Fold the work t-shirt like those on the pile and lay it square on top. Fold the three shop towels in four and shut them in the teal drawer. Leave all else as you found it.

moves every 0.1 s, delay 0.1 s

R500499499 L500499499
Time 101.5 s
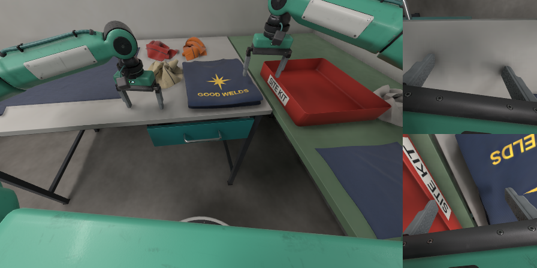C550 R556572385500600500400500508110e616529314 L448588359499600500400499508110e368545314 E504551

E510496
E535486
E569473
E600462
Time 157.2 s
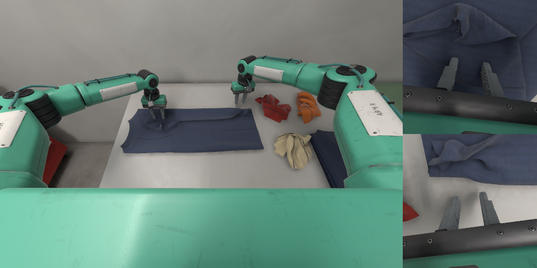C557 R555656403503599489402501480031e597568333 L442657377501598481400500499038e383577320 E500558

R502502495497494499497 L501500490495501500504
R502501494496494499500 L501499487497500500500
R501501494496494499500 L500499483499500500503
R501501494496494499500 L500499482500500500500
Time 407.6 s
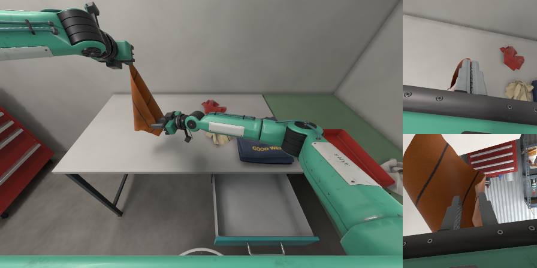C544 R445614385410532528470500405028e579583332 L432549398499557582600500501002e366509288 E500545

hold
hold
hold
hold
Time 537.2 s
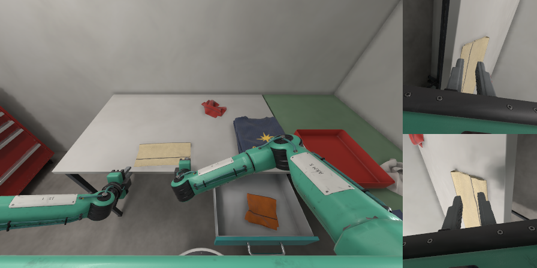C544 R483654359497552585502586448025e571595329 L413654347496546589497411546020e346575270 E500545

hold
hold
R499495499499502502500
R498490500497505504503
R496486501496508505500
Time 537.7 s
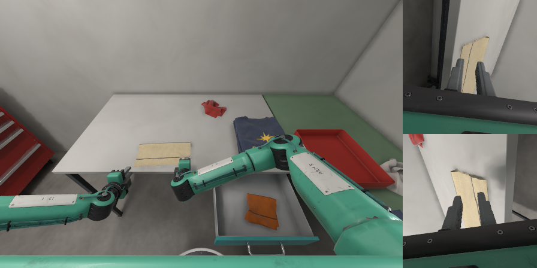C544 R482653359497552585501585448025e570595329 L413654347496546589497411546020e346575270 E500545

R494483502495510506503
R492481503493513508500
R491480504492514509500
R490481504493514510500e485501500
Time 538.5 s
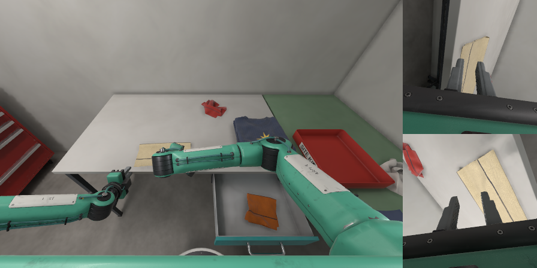C544 R475639363512569571461569439036e561597328 L413654347496546589497411546020e346575270 E500545

R490494505493514509500
R489497505493514509500
R488499506493514510505
R487502506492514510500
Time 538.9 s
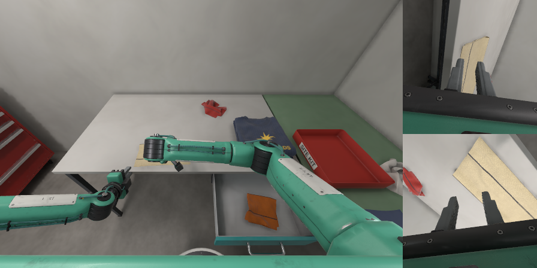C544 R470637365516579560440556443039e554600326 L413654347496546589497411546020e346575270 E500545

R487503508492514509500
R487504509493514509500
R486505509493514510505
R486506510492515510500
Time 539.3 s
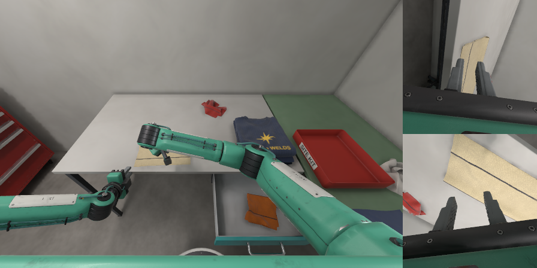C544 R464639369516587547422540452044e545603324 L414654347496546589497411546020e346575270 E500545

R486507511493515510500e479498496
R486508510493514510500
R486509510493514510504
R487511509493514509500
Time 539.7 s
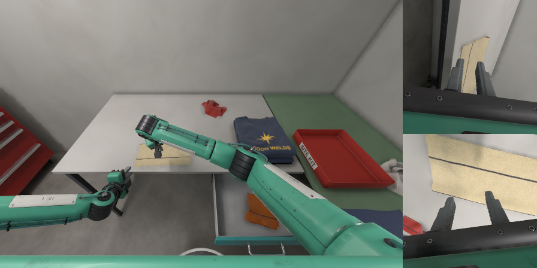C544 R457642374511594533408522467049e537603321 L414653347496546589497411546020e346575270 E500545

R489512508493513509500
R493507504496508506500e493490503
Re503481511
Re507477514
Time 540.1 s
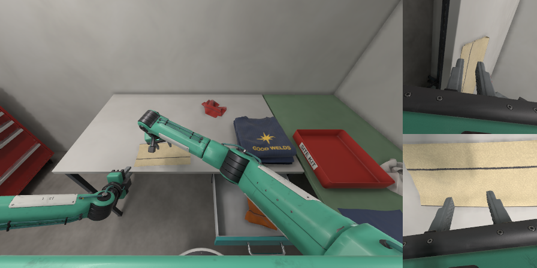C544 R453647377505597522402509483053e531601320 L414653347496546589497411546020e346575270 E500545

Re506477513
Re504476512
R499502500498502502503e499477509
R495509503495508506500
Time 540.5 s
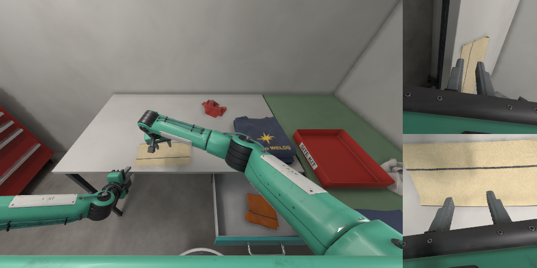C544 R452647377505597523402509483053e534592326 L414653347496546589497411546020e346575270 E500545

R493517505494511507500
R493526504496507505500
R495528503
R498525501500501501500
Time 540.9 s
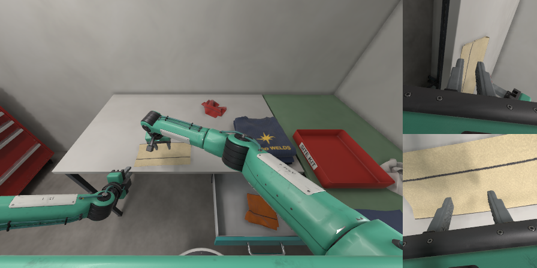C544 R450654380500599516400501494056e530591324 L414654347496546589497411546020e346575270 E500545

R500518500
hold
hold
hold
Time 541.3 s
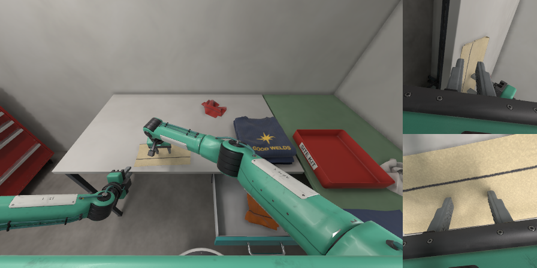C544 R449663380499599515400500495056e527595322 L414654347496546589497411546020e346575270 E500545

R501499499
hold
hold
R501500499
R502503499
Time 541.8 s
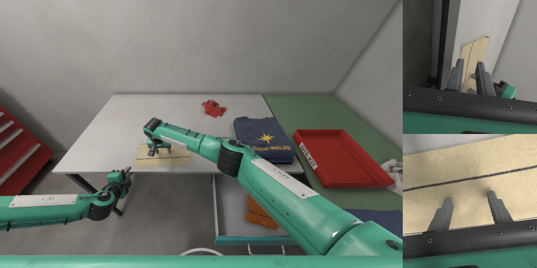C544 R449663380499599516400500495056e527594322 L414654347496546589497411546020e346575270 E500545

R502506500
R502507500
R501505499
R501504499500500500497
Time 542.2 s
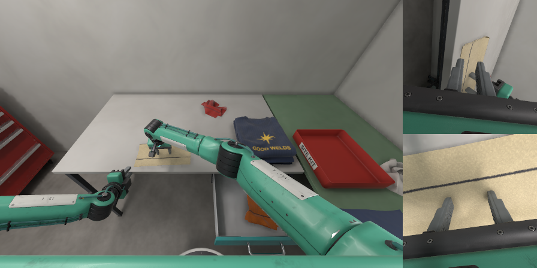C544 R449665381499599516400500495056e526595321 L414654347496546589497411546020e346575270 E500545

R501504499500500500490
R501503499500500500490
R501502499500500500490
hold
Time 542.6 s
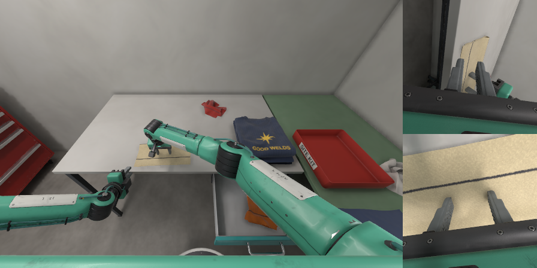C544 R449665381500599516400500495056e525595321 L414654347496546589497411546020e346575271 E500545

R502502499500500500504
R502502498500500500509
hold
hold
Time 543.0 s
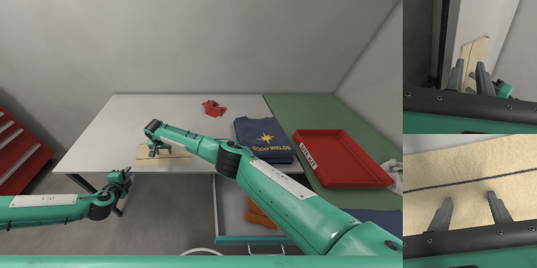C544 R449665381500599516400500495055e526595321 L414654347496546589497411546020e346575270 E500545

hold
hold
R501502499500500500492
hold
R502502499
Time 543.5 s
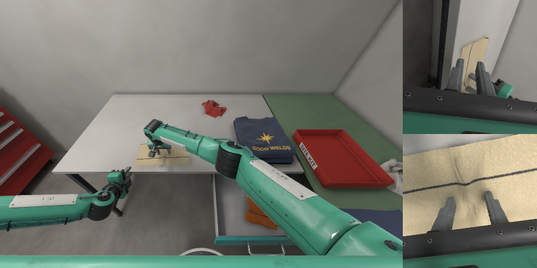C544 R449665381500599516400500495048e525595321 L414653347496546589497411546020e346575270 E500545

hold
R502502499500500500493
hold
hold
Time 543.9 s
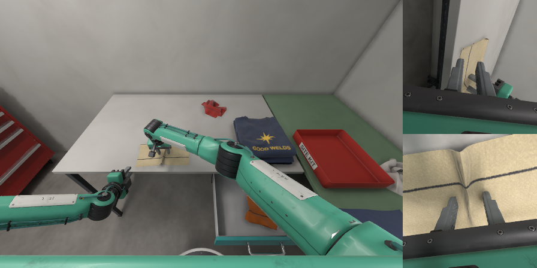C544 R449665381500599516400500495041e526595321 L414654347496546589497411546020e346575270 E500545

hold
R502501499500500500493
hold
R502502499
hold
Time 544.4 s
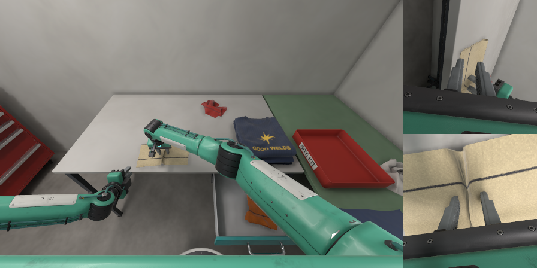C544 R449665381500599516400500495034e526595321 L414654347496546589497411546020e346575270 E500545

R502502499500500500492
hold
hold
hold
R501501499500500500493
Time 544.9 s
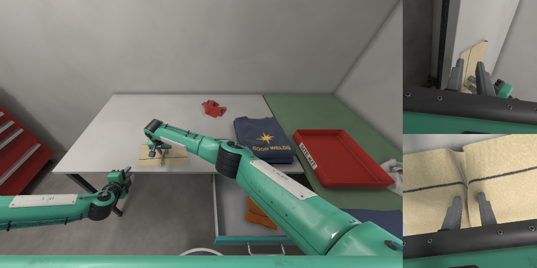C544 R449665381500599515400500495026e526595321 L414654347496546589497411546020e346575270 E500545

hold
R502502499
hold
R502502499500500500492
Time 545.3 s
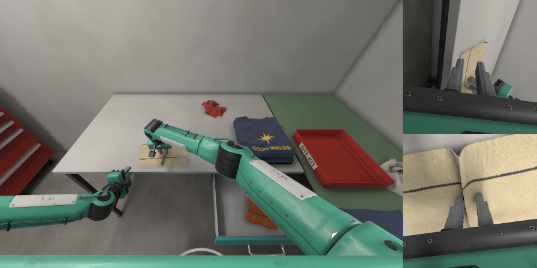C544 R449665381500599515400500495020e526595321 L414654347496546589497411546020e346575270 E500545

hold
hold
R502501499
R502502499500500500494
R502502499500500500494
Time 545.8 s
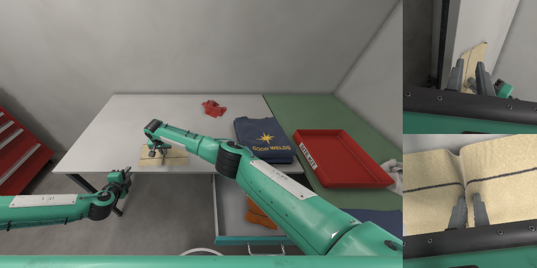C544 R449665381499599515400500495008e526595321 L414654347496546589497411546020e346575270 E500545

R502502499
hold
hold
hold
hold
R502502499
hold
hold
hold
hold
hold
hold
R502501499
hold
R502502499
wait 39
R502494499
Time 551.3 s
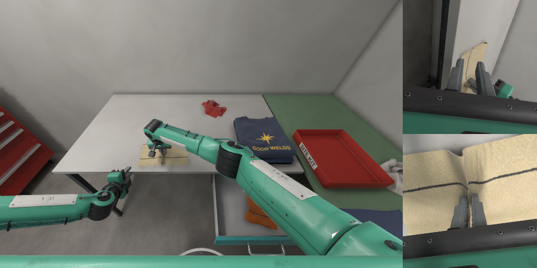C544 R449665381499599515400500495007e526595321 L414654347496546589497411546020e346575270 E500545

R502485499
R503475499
R503467497
R504458496
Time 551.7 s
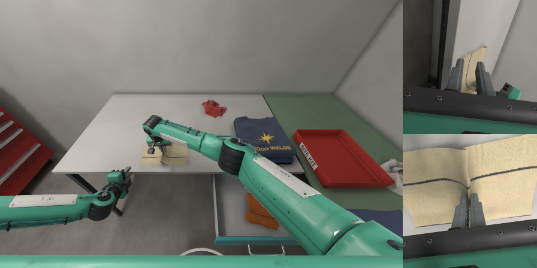C544 R449657380500599515400500495005e528594322 L414654347496546589497411546020e346575270 E500545

R506454494
R509452493499500500500e514480512
R512454491498500500500
R516455488498501500500
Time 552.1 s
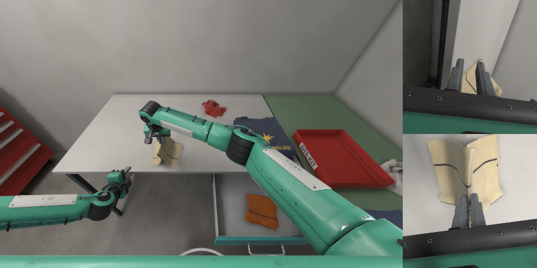C544 R452638378499599515400500495005e535587327 L414653347496546589497411546020e346575270 E500545

R520459484497501500500
R528472479497500500500
R534484474497500500500
R538494471497501500500
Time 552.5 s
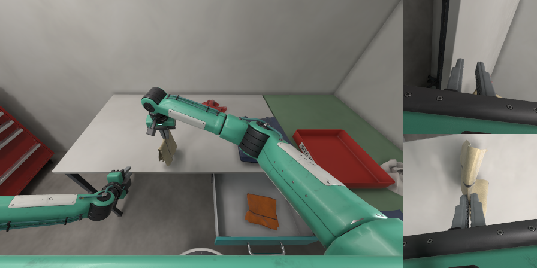C544 R462623371499599511400500496005e546584331 L414653347496546589497411546020e346575270 E500545

R539499470e539509501
R540503469498500499500e544499502
R539503469497500499500e543495501
R539503469e544491500
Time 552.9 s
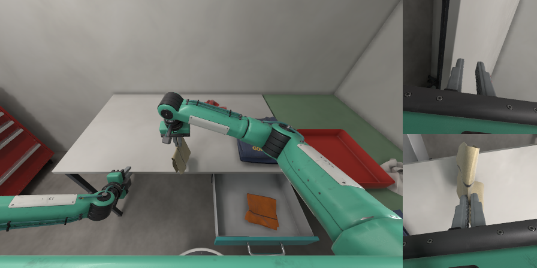C544 R478623358500600509400500496005e564587332 L413653347496546589497411546020e346575270 E500545

R539504469498501500500e541494497
R539504469498501500500e540501493
R540504470497500500500
R540505471497500500500
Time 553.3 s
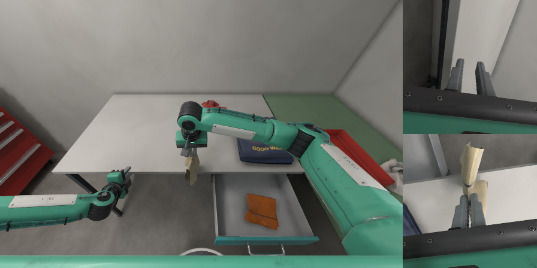C544 R494624346500600507400500497005e582585331 L413653347496546589497411546020e346575270 E500545

R541506471
R541508473498501500500
R541510474
R540514476498501500500
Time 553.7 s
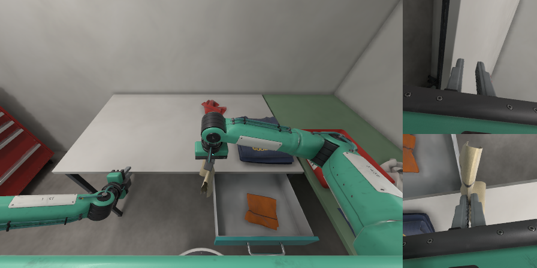C544 R511627334499600504400500498005e600588324 L413653347496546589497411546020e346575270 E500545

R539519477
R538523479498500499500
R536524480498500499500
R532522483
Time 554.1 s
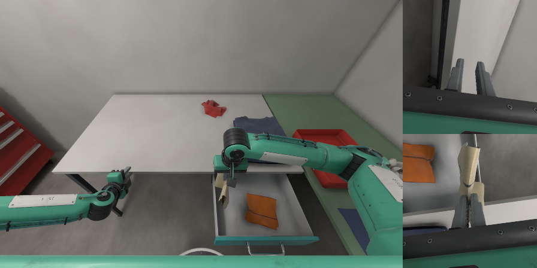C544 R527636325500600502400500498005e616592314 L413653347496546589497411546020e345575270 E500545

R528520486499501500500
R522516490e522499481
R515512492
R508506496
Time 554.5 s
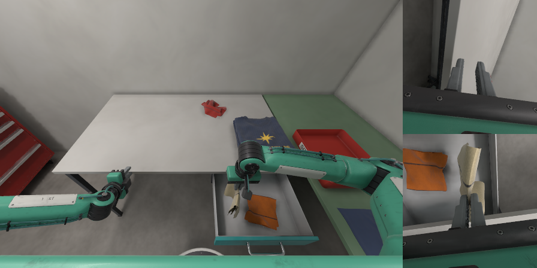C544 R538644320500600501400500499005e628593304 L413653347496546589497411546020e345575270 E500545

hold
hold
hold
hold
